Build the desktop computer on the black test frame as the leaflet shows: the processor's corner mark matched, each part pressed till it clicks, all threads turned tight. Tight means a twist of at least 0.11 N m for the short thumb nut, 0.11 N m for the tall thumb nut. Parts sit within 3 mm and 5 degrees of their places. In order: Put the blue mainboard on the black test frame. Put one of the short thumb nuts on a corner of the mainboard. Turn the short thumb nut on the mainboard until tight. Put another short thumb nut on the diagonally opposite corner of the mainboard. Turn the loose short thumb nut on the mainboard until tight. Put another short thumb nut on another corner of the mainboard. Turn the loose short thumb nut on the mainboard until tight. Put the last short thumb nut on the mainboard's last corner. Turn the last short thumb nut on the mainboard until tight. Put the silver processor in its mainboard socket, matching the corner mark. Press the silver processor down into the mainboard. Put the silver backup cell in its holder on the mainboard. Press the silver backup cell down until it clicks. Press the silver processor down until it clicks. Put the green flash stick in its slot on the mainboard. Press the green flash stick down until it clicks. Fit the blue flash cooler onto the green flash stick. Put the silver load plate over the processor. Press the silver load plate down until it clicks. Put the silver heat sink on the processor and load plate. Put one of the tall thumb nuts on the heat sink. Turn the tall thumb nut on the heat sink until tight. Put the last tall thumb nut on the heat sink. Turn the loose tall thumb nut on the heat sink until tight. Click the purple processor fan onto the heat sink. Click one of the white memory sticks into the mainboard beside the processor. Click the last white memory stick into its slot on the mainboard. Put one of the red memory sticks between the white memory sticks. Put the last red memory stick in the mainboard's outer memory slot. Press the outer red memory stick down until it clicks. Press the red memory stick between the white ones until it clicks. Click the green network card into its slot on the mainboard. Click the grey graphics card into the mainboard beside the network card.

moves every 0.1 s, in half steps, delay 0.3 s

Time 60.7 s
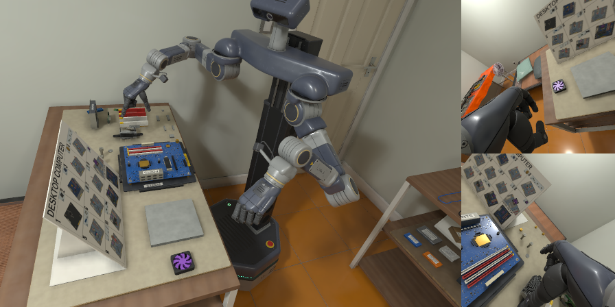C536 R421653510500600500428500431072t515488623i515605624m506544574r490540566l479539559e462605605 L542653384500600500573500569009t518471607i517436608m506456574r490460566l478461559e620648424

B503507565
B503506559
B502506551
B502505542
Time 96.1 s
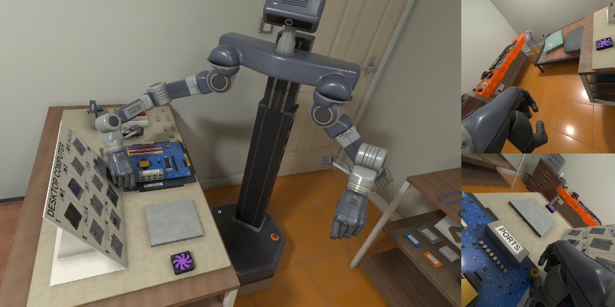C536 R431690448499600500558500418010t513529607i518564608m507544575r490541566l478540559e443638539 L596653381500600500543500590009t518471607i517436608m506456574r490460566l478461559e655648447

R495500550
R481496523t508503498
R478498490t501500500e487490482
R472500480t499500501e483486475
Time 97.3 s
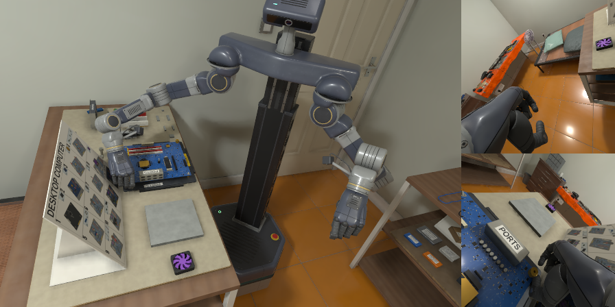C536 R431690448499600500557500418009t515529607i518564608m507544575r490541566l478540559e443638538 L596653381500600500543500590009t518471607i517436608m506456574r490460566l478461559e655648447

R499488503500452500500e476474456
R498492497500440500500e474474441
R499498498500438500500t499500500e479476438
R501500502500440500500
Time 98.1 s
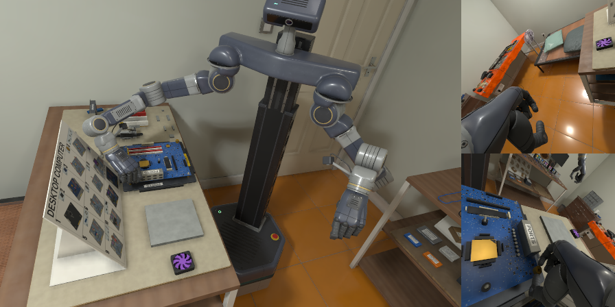C536 R431689451500600500595500470009t517530606i518564608m507544575r490541566l478540559e437632523 L596653382500600500543500590009t518471607i517436608m506456574r490460566l478461559e655648447

hold
Rt500504500i500496500
Rt500505500i500495500
Ri500495500
Rt501503498i501495497m500500499
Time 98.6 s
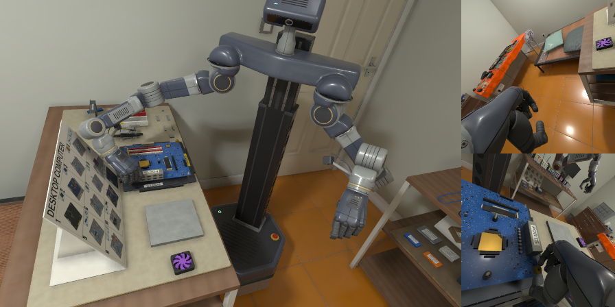C536 R431689451500600500597500475009t517530606i518564608m507544575r490541566l478540559e437631522 L596653382500600500543500590009t518471607i517436608m506456574r490460566l478461559e655648447

Rt502514491i503485490m500500497r500500498l501500498
Rt504524484i506477483r500500497
R502498503500504500500t504527482i504475480m500500497l501500497
R503498505500524500500t504528480i503473479m500500497r500500497
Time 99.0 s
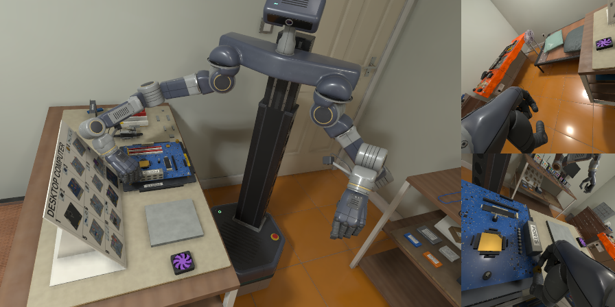C536 R431689451500600500597500475004t518533606i520560608m507544573r490541565l479540559e437631522 L596653382500600500543500590009t518471607i517436608m506456574r490460566l478461559e655648447

R501500502500546500500m500500497r500500497l500500498e506510545
R501500502500556500500m500500497l500500498
R501500502500558500500t505527480m500500497r500500497l500500498
R501500502500558500500
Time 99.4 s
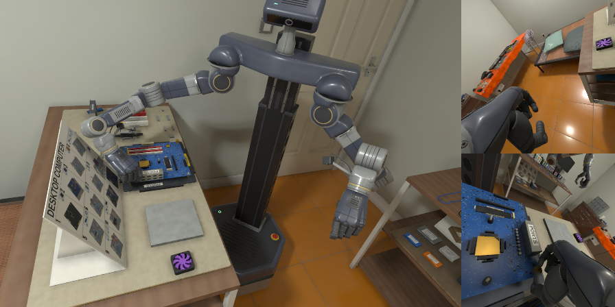C536 R431689451500600500591500458003t517534606i518561608m507544569r490540561l479540556e438632527 L596653382500600500543500590009t518471607i517436608m506456574r490460566l478461559e655648447

R500500500498558501500m500500497r500501497l500501498
R500500500498560501500e521514550
R500500500500560500500i506472477m500500497r500501498l500501498
R500500500500558500500
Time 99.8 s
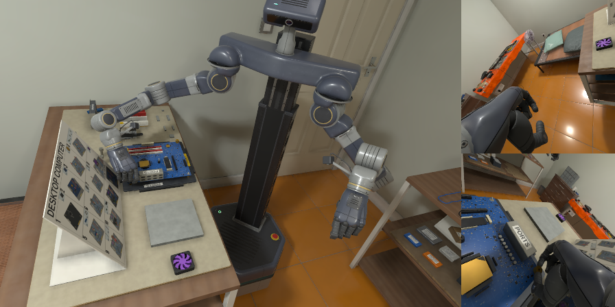C536 R431688451500600500565500424003t515535606i518561609m507544566r490540559l479540553e442637539 L596653382500600500543500590009t518471607i517436608m506456574r490460566l478461559e655648447

R500500500501558502500
R500500500501558502500i506473478m500501499r499501499l500501499
R501500502498558501500e518508526
R501500502498558501500
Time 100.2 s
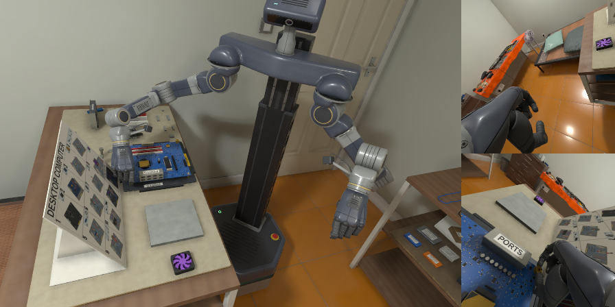C536 R431689451500600500526500403002t513535606i519560608m507544563r490541557l478541551e447640548 L596653382500600500543500590009t518471607i517436608m506456574r490460566l478461559e655648447

R498500501500558500500t512527480i506473479r500501500
R498500501500558500500
R498500501500556500500
R498500501500536500500
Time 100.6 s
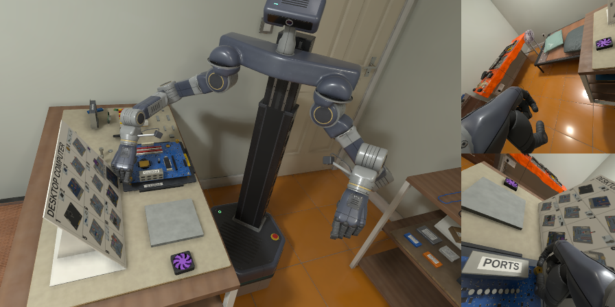C536 R431689451500600500483500401002t510535606i519560608m507545563r490542556l478542551e452642553 L597653382500600500543500590009t518471607i517436608m506456574r490460566l478461559e655648447

Rt514527479
hold
hold
hold
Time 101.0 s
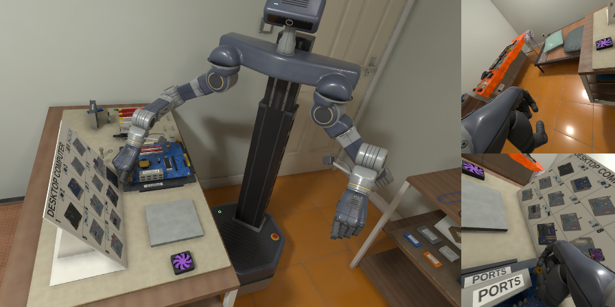C536 R431688452500600499459499409002t510535606i519560608m507545563r490543556l478542551e455647553 L597653382500600500543500590009t518471607i517436608m506456574r490460566l478461559e655648447

hold
hold
Rt508516491i502485491
Rt499500500i500499500
Rt499499500i499502500
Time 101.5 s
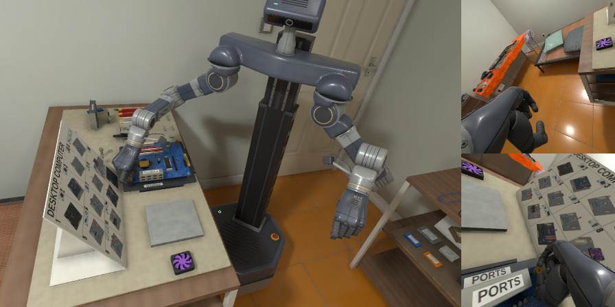C536 R431688452500600499459499409002t511535606i519560608m507545563r490543556l478542551e455647553 L597653382500600500543500590009t518471607i517436608m506456574r490460566l478461559e655648447

Rt499497500i498504500
Rt500496501i499505500
Rt500497500
hold
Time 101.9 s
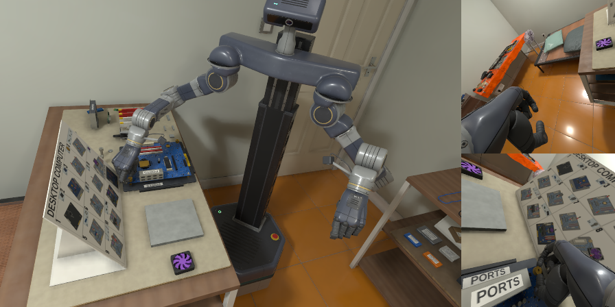C536 R431688452499600500458499409005t510533606i519561608m507545563r490543556l478542551e455647552 L597653382500600500543500590009t518471607i517436608m506456574r490460566l478461559e655648447

Rt503499499m500499504r500499502l500499503
Rt505499500i499499500m500499506r500498506
Rt505500500m500500506r500500505l501498506
Rt504500500m500500506r500499503l501499504
Ri500500499m500500506r500500502l500500503
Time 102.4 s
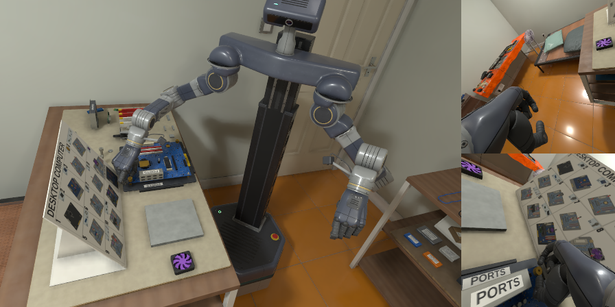C536 R431689451500600500458500409009t512530606i519565608m507544565r490542557l478541552e455647552 L597653382500600500543500590009t518471607i517436608m506456574r490460566l478461559e655648447

Rt502500500r500500502l500500502
R501492502r500500502
R501482502r500500502
R501476502r500500502l501500501
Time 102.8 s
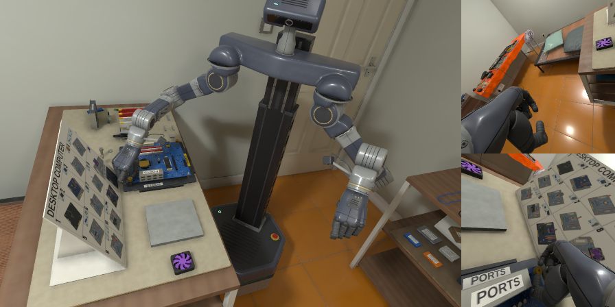C536 R431689451500600500458500409009t517530606i518564608m507544573r490541562l478540557e455647552 L596653382500600500543500590009t518471607i517436608m506456574r490460566l478461559e655648447

R501474502r500500502
R501478502r500499501
Rr500499501l500499501
hold
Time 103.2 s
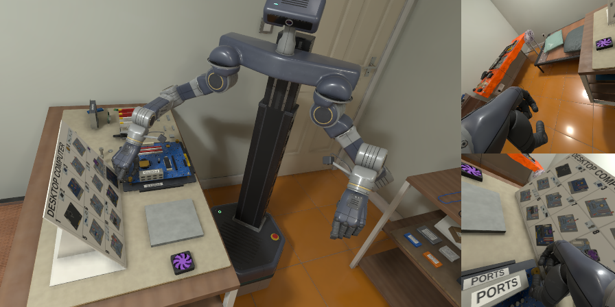C536 R431685452500600500458500409009t517530606i518564607m507544574r490541565l479540559e453645552 L596653382500600500543500590009t518471607i517436608m506456574r490460566l478461559e655648447

hold
hold
hold
hold
hold
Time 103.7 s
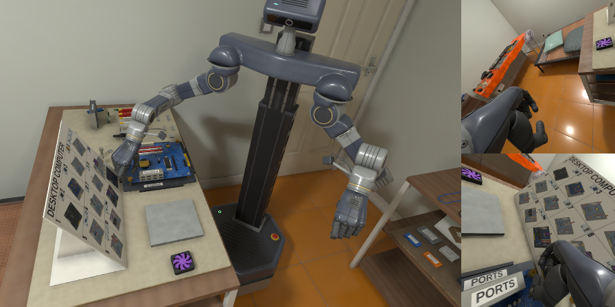C536 R431683452500600500458500409009t517530606i518564607m507544574r490540566l478539560e453645552 L596653382500600500543500590009t518471607i517436608m506456574r490460566l478461559e655648447

R501486502t500496500i499504500
R501470502e485480498
R501446502
R501426502
R501414502
R500410504e470452492
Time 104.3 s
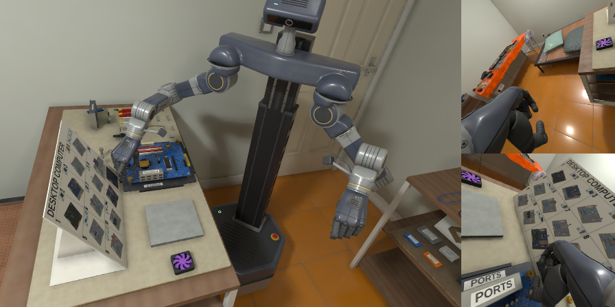C536 R431677452499600500458500409015t517526606i517568607m507544574r490540566l478539560e450641552 L596653382500600500543500590009t518471607i517436608m506456574r490460566l478461559e655648447

R507408515500504500500e474448499
R514412531500508500500e485452509
R525428562500514500500e506468536
R531448591500520500500e529482564
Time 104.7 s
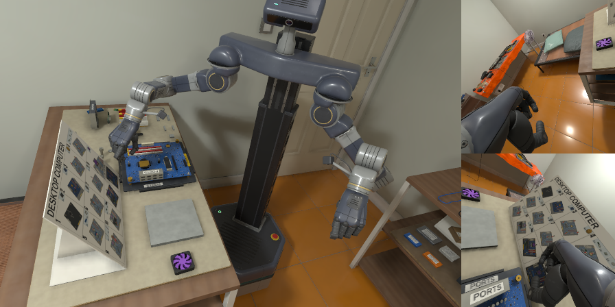C536 R431657453499600500457500410015t518526606i517568607m507544574r490540566l478539560e444631551 L596653382500600500543500590009t518471607i517436608m506456574r490460566l478461559e655648447

R525474611501526497500e554516575
R505492614501530497500e571564553
R452498580500528500500e550586502
R400500539500522500500e513568460
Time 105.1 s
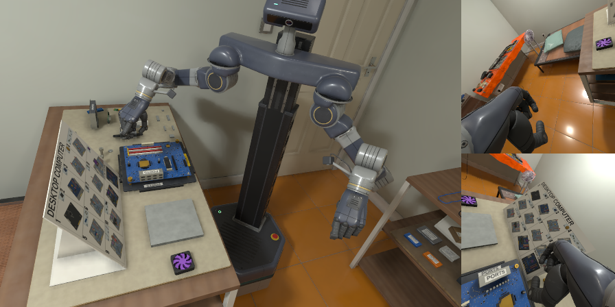C536 R437645471499600500444500417015t518526606i517568607m507544574r490540566l478539560e451628563 L597653382500600500543500590009t518471607i517436608m506456574r490460566l478461559e655648447

R374504508502516499500e482526455
R369504495502512499500e468488466
R368502491503510501500e461470470
R368500491501512502500e459466466
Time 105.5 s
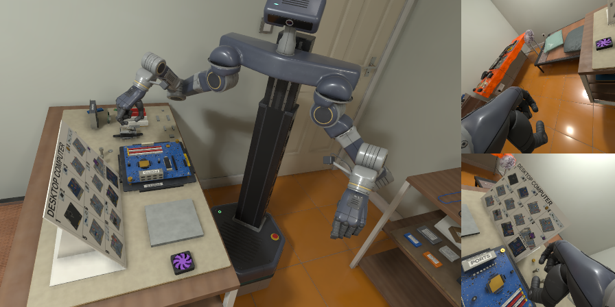C536 R420645482500600499431499428015t517526606i517568607m507544574r490540566l478539560e456642560 L597653382500600500543500590009t518471607i517436608m506456574r490460566l478461559e655648447

R368502491499512503500e458466462
R368504491499510503500e460464456
R372506488501510502500e461462451
R377514490499510503500e464466444
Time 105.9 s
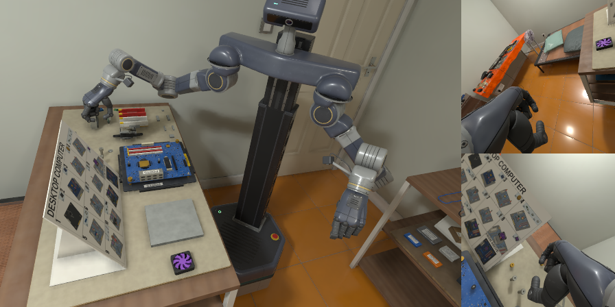C536 R391645480501600500425500434015t517526606i517568607m507544574r490540566l478539560e446634553 L596653382500600500543500590009t518471607i517436608m506456574r490460566l478461559e655648447

R390534492499510503500e473476447
R405552494501510502500
R428568497
R450578498500504504500
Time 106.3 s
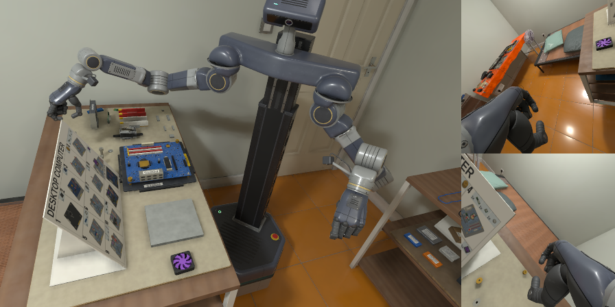C536 R365648478501600499421501439015t517526606i517568607m507544574r490540566l478539560e439626542 L596653382500600500543500590009t518471607i517436608m506456574r490460566l478461559e655648447

R471584499
R487584501
R495582503
R500578500e509526492
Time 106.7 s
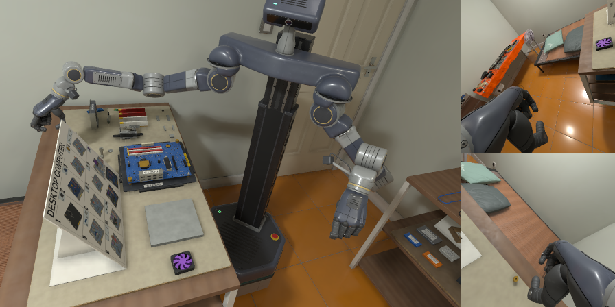C536 R353664477501600499419500442015t517526606i517568607m507544574r490540566l478539560e437629534 L596653382500600500543500590009t518471607i517436608m506456574r490460566l478461559e655648447

R502574499
R501568502
R502550503
R502530503
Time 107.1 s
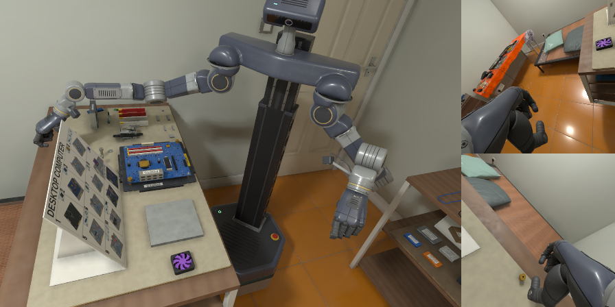C536 R352681477500600500419500442015t517526606i517568607m507544574r490540566l478539560e440635532 L596653382500600500543500590009t518471607i517436608m506456574r490460566l478461559e655648447

R501512502
hold
R503498501
hold
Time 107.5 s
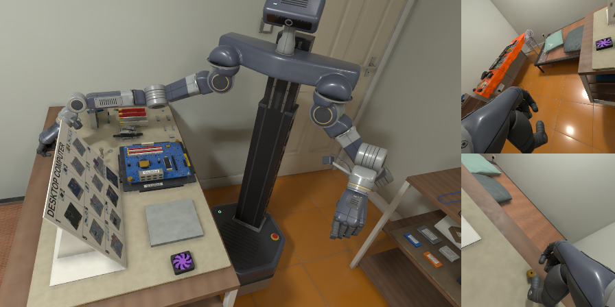C536 R352689477500600500419500442015t517526606i517568607m507544574r490540566l478539560e441638530 L596653382500600500543500590009t518471607i517436608m506456574r490460566l478461559e655648447

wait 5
R503496501
hold
hold
hold
R503504501
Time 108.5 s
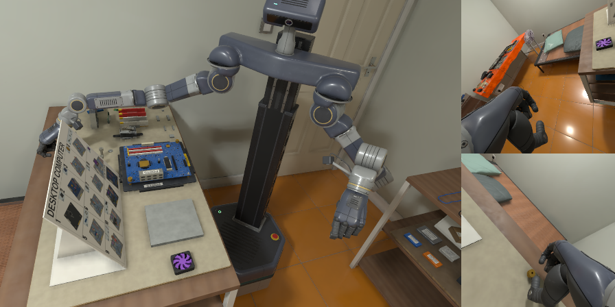C536 R352689477500600500419500442015t517526606i517568607m507544574r490540566l478539560e441638530 L596653382500600500543500590009t518471607i517436608m506456574r490460566l478461559e655648447

R503510501
R504520502
R504526502
R503522501
R502512499
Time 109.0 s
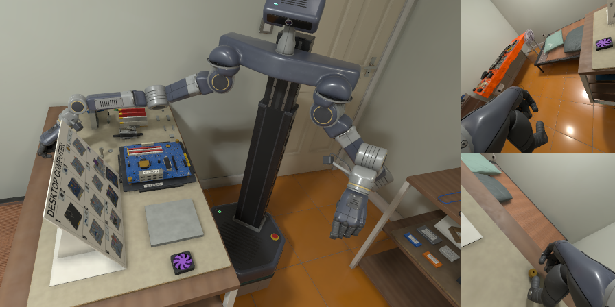C536 R352692477500600500419500442015t517526606i517568607m507544574r490540566l478539560e441639530 L596653382500600500543500590009t518471607i517436608m506456574r490460566l478461559e655648447

R503506501500502500500
R503500501
hold
hold
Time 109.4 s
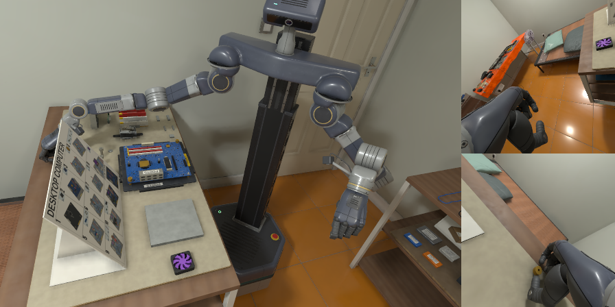C536 R352696477500600500418500443015t517526606i517568607m507544574r490540566l478539560e442640529 L596653382500600500543500590009t518471607i517436608m506456574r490460566l478461559e655648447

hold
Rt500505500i501495500
hold
Ri500495500
Rt500502500i500495500
Ri500495500
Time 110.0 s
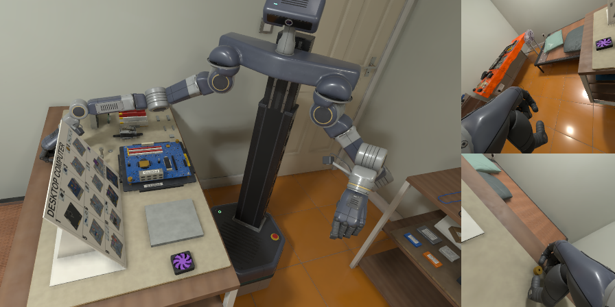C536 R352696477500600500418500443010t517529607i518564608m507544574r490540566l478539560e442640529 L596653382500600500543500590009t518471607i517436608m506456574r490460566l478461559e655648447

Rt500502500i501495500
Rt500501500i500499500
Rt500501499i500499499r500500499l500500499
Rt501503498i501496498m500500497r500500497l501500498
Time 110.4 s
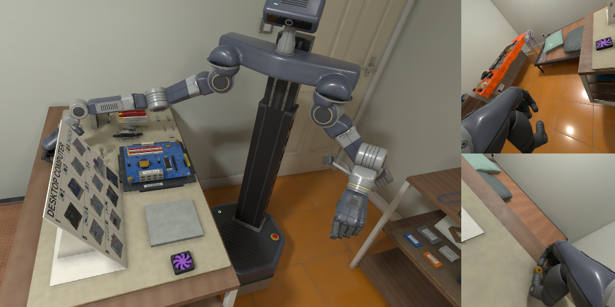C536 R352696477500600500418500443006t517531607i518560608m507544574r490540566l478539560e442640529 L596653382500600500543500590009t518471607i517436608m506456574r490460566l478461559e655648447

Rt501505497i501494497l501500497
R501492502i501495497m500500497r500500497
R501480502t500506498i501493497m500500497r500500497l501501497
R507454500m500500497r500500497
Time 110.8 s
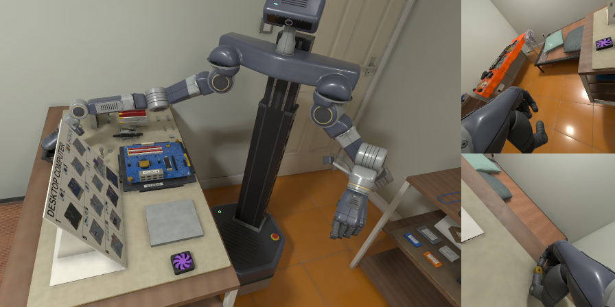C536 R352696477500600500418500443004t518532606i518559608m507544572r490540564l479539558e442640529 L596653382500600500543500590009t518471607i517436608m506456574r490460566l478461559e655648447

R515428498m500500497r500500497l500500498e495484526
R528408492m500500497r500500497l500500498e495480534
R544396488
R556394485m500500497r500501498l500501498
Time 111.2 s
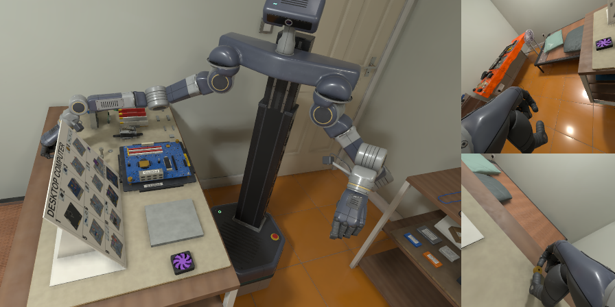C536 R354687476500600500418500443004t518533606i518559608m507544568r490540560l479540555e441638532 L596653382500600500543500590009t518471607i517436608m506456574r490460566l478461559e655648447

R558394484
R560394483e491470517
R558394484m500501498r500501499l500501499e487462513
R560394483e484458505
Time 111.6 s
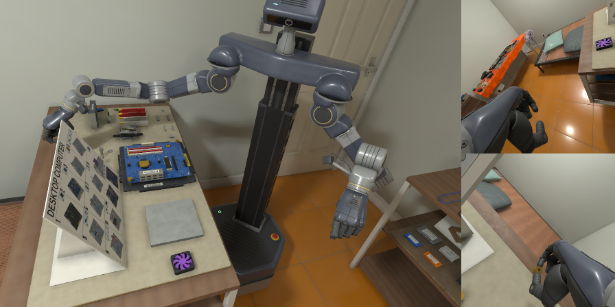C536 R364664473499600500418499443004t518533606i518559608m507544565r490541558l479540552e441635539 L596653382500600500543500590009t518471607i517436608m506456574r490460566l478461559e655648447

R560394483e483454499
R560392483r499501499l500501499
R560392483
R558396484
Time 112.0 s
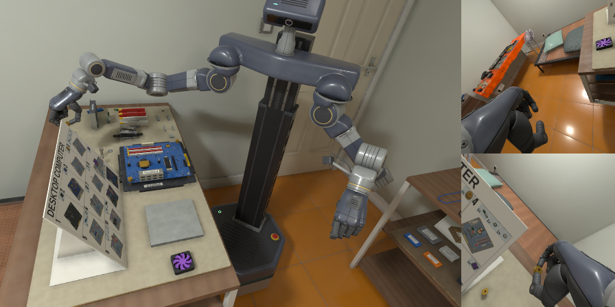C536 R377641469499600500418499443004t518533606i518559608m507545563r490541557l478541551e438626541 L596653382500600500543500590009t518471607i517436608m506456574r490460566l478461559e655648447

R555400483e483438480
R546418487e488446484
R533442492e493460488
R519468496
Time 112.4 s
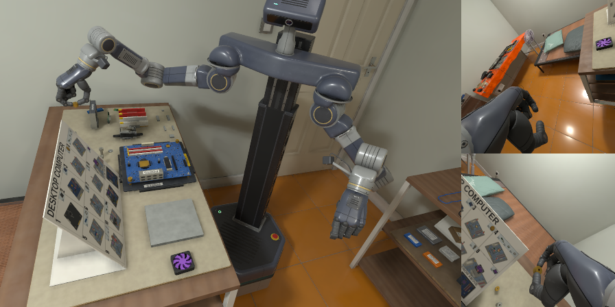C536 R389618465500600500418500443004t518533606i518559608m507545563r490542556l478542551e434614538 L596653382500600500543500590009t518471607i517436608m506456574r490460566l478461559e655648447

hold
R501498502
hold
hold
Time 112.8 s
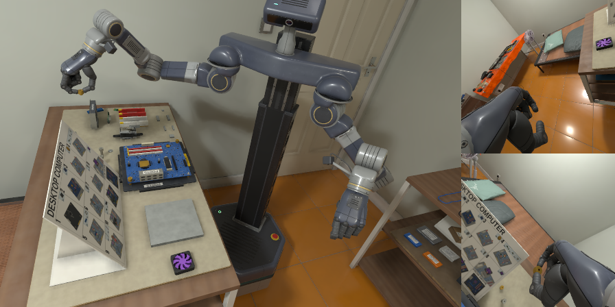C536 R394610463500600500418500443004t518533606i518559608m507545563r490542556l478542551e433608536 L596653382500600500543500590009t518471607i517436608m506456574r490460566l478461559e655648447

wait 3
B500500497
B500500489
B500500478
B500500467
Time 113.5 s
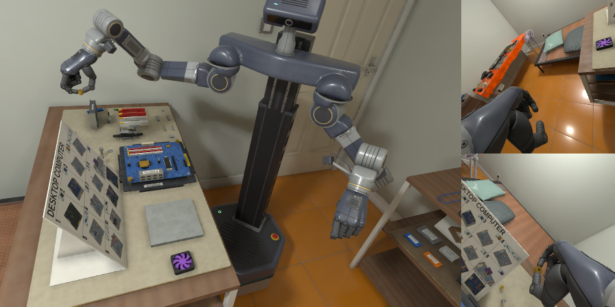C536 R394610464500600500418500443004t518533606i518559608m507545563r490542556l478542551e434608537 L596653381500600500543500590009t518471607i517436608m506456574r490460566l478461559e654648447

B500500456
B500500447
B500500439
B500500433
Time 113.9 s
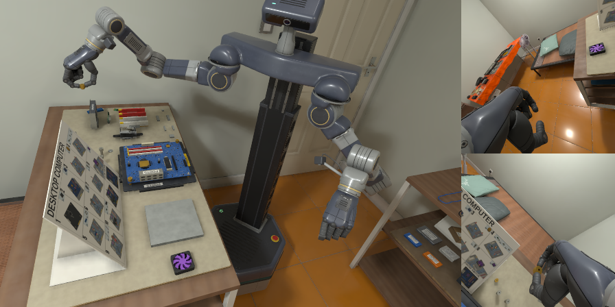C536 R390610480500600500413500451004t518533606i518559608m507545563r490542556l478542551e436608549 L583653379500600500552500586009t518471607i517436608m506456574r490460566l478461559e647648438

B500501428
B501501425
B501500423
Rt499505498i501492496r500501499 B500500424
